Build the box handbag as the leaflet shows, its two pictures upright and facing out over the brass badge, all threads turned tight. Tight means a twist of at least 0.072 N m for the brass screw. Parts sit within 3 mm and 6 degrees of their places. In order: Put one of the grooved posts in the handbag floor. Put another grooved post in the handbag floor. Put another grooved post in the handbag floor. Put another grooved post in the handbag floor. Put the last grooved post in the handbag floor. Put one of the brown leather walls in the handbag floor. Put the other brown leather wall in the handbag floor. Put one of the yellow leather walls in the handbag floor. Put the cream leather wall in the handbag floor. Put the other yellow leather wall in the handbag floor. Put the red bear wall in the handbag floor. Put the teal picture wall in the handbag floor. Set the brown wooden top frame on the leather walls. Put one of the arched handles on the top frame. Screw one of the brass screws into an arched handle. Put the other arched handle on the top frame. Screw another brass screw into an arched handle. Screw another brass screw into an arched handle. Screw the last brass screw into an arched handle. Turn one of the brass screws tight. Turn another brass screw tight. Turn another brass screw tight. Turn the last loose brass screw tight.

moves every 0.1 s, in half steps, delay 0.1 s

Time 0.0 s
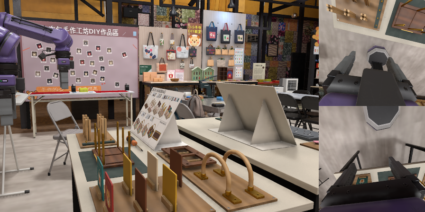C508 R399538437500600500460500592094e380477355 L397522555500600500540500408094e319452527

hold
L498502500
L491508498497500503500
L481520496494500508500e494504526
L466536494489500515500e487508548
L451550491486502520500e480516571
L438558488485502522500e473522587
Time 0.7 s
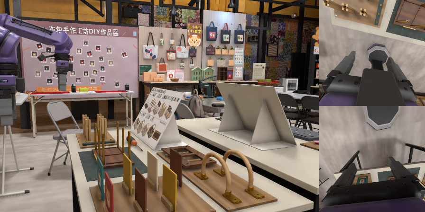C508 R399538437500600500460500592094e380477355 L393527554494600496540498408094e318453533

L429560486483506523500e465532601
L423556486485508522500e455542612
L423550488488510519500e448554617
L426540493493510512500e438566618
L435530501497510505500e431576615
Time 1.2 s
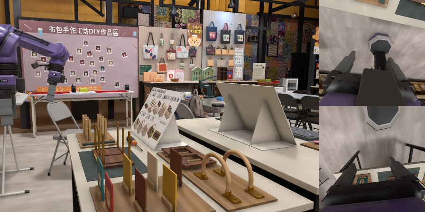C508 R399538437500600500460500592094e380477355 L378538551479597487535495407094e309461554

L443518512503508495500e425584607
L452508524507504488500e422588595
L463500534512498481500e420588579
L471494540513494478500e423586566
L475490543515490478500e430578550
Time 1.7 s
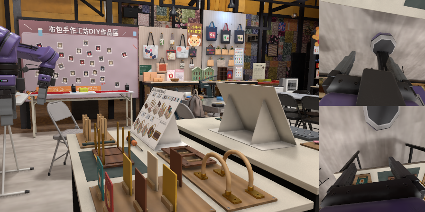C508 R399538437500600500460500592094e380477355 L369540556487599492533497406094e293478573

L479488542513488478500e439568537
L484488537512488481500e450552524
L488490528509490486500e465540517
L494494516506494492500
hold
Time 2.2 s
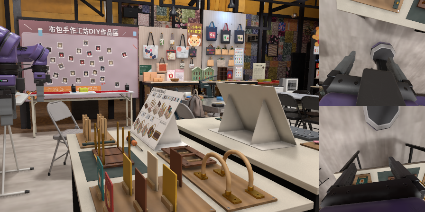C508 R399538437500600500460500592094e380477355 L366537562500600499540499408094e283488579

hold
L500500502
hold
hold
B501500500
B507500501
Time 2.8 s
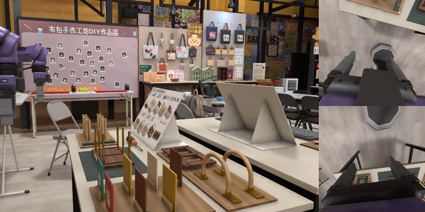C508 R399538437500600500460500592094e380477355 L366537563500600500540500408094e283489579

B518500503
B532500505
B545500507
B556500509
B563501511
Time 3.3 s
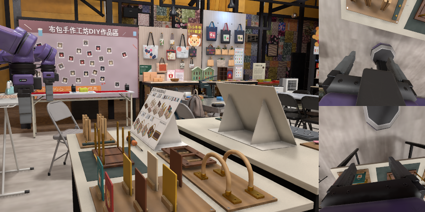C508 R414538445500600500458500591094e398477363 L379537571500600500541500409094e297489586

B567501511
L500500500 B568501510
B565500509
B560501509
B552500508
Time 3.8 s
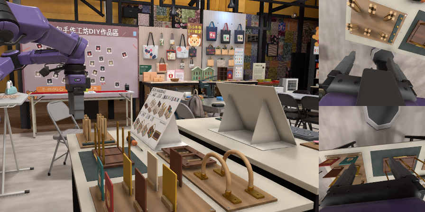C508 R445538464500600500455500589094e431477381 L405538588500600500545500411094e322488599

B541500507
B527500504
B513500503
hold
hold
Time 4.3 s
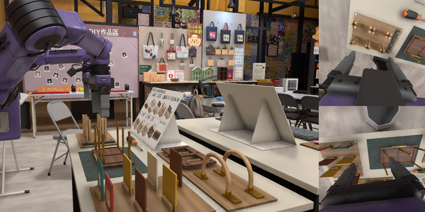C508 R456538471500600500454500589094e443477388 L414538595500600500546500411094e331488605

hold
hold
hold
hold
hold
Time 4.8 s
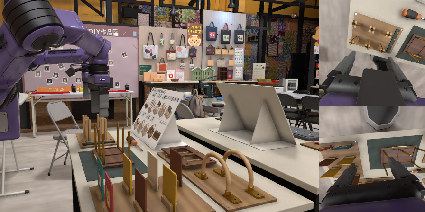C508 R456538471500600500454500589094e443477388 L414538594500600500546500411094e331488605

R502502493500496500500 L505506497500502500496
R509506486500490500493 L518516496500502500485
R522512470500478500500 L537534491500504500500
R530516454500468500494 L554550487500506500485
R539522439500460500500 L573566480500510500500
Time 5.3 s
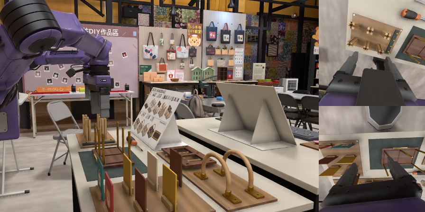C508 R458539467500600500446500584081e442481384 L418542593499600500544500410064e335488604

R543524432500454500494 L583576478500512498490
R547526429500452500500 L583576478501512498500
R548526427498450500494 L576570482501510498496e577514494
R546526427498450499500 L558560486501508498500
R546526425498448499494 L541552490500506498500
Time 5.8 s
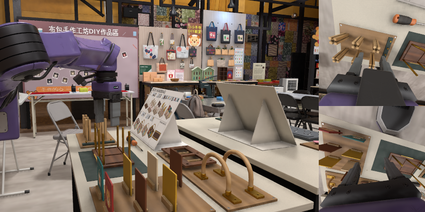C508 R467544453500600501422499562069e439495374 L433556589499600500538501407050e352488603

R546526427500448498500 L525542494
R548526425500448500494 L514532497
R548526427498450500500
R548528425498450500493 L502510500
R548528427498450499500 L500504500
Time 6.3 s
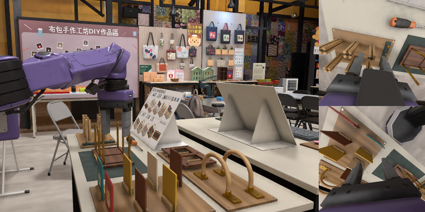C508 R476549439500600501405500532050e434509367 L437562588500600500536500407050e356490603

R548526427500448498494
R548526427500448498500
R548526425498448499494
R548526425498450499500
R546526427498450500496
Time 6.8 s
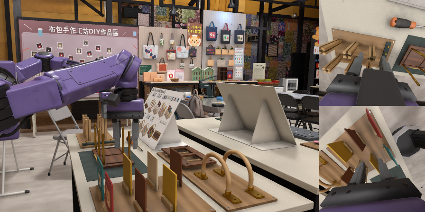C508 R485555424500600500400500497038e429519364 L436562589500600500536500407050e355490603

R544524434500454500500
R537520442500460500496
R529516456500466498500
R521512468498470499500
R517516475498478499500
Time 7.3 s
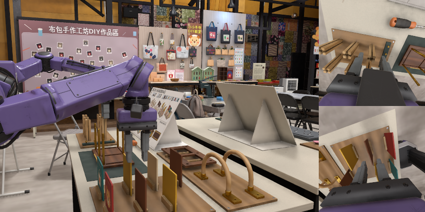C508 R492559413500600501405500469030e427524364 L437562588500600500536500407050e355490603

R513520478
R510524483
R506522490
R503516495
hold
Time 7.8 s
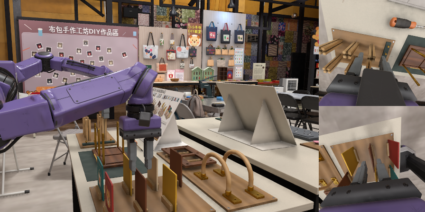C508 R494563410500600500407500464030e427525363 L437562588500600500536500407050e355490603

R500504500
hold
hold
hold
L493506498
L488514495
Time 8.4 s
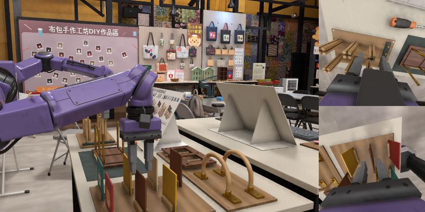C508 R495563410500600500407500464030e427526363 L436562588500600500536500407050e355490603

L488534495
L491552496
L496564499e506528507
L498564500
L500552500
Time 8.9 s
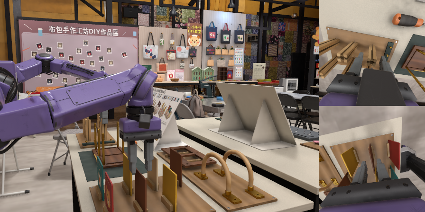C508 R495563410500600500407500464030e427526363 L435571588500600500536500407050e356494604

L500536500
L500520500
hold
hold
L500500500500500498460
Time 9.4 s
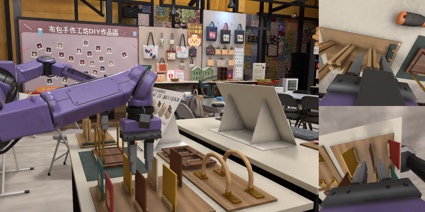C508 R495563410500600500407500464030e427526363 L435576588500600500536500407050e357496604

L500500500500500500460
L500498500500500500460
L500498500500500500490
L500500500500500500490
L500500500500500500490
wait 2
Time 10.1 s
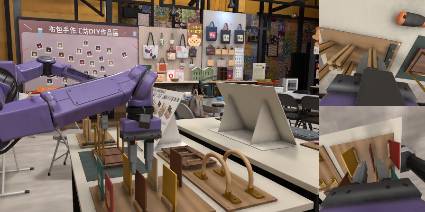C508 R495563410500600500407500464030e427526363 L435576588500600500536500407027e357496604

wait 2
L500490500
L500478498
L505456488
L512440472e504478493
L527426448
L537422423
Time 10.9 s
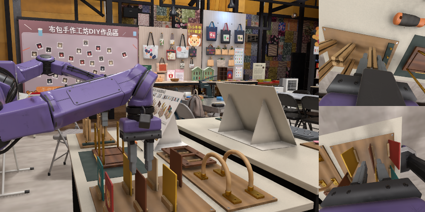C508 R494563410500600500407500464030e427526363 L436570586500600500536500407027e357492603

L547418406
L551418397e559450455
L553418395e562452450
L553422395e563456444
L554426392e563456438
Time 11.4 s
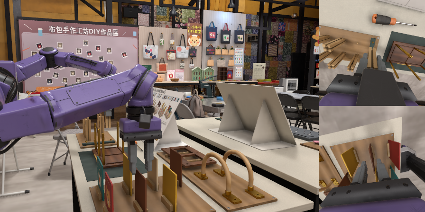C508 R495563410500600500407500464030e427525363 L445554567500600500536500407027e369482594

L555432388e566462431
L558442383e569468426
L559454379e571476419
L561468376e574486414
L560480374e573494409
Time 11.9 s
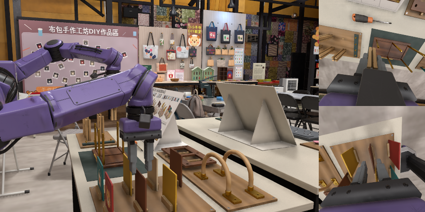C508 R495563410500600500407500464030e427526363 L456541545500600500536500407027e383476579

L562488374e573504402
L564494373e570510397
L564494373e566518391
L562496374e561526387
L558496383e553532386
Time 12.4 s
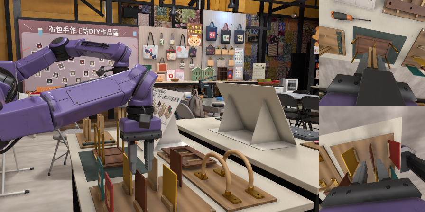C508 R495563410500600500407500464030e427525363 L469539520499600500536501407027e397478558

L553498395e544538391
L543504416
L534510434
L521514460
L512516481
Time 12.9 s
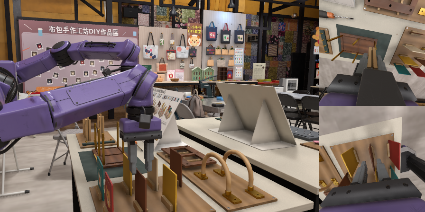C508 R495563410500600500407500464030e427525363 L478539501499600500536500407027e404485539

L505512495
L502508500
hold
hold
L500500500
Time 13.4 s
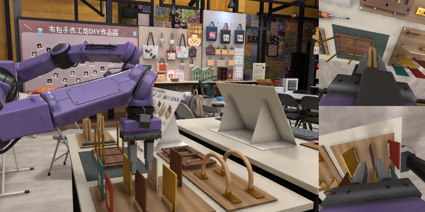C508 R495563410500600500407500464030e427525363 L479541499500600500536500407027e404486538

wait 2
L498500499
L493500498
L491502498500500498500
L489506498
L491510498
L496514499
